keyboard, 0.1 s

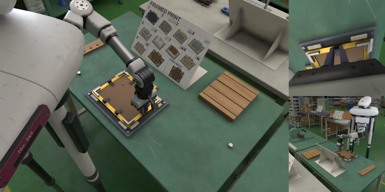R 6 885 591, 0 100 -1, -72 0 -69, 17. Base. Camera 931, 1 80 61, 100 -1 0

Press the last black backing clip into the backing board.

> z11
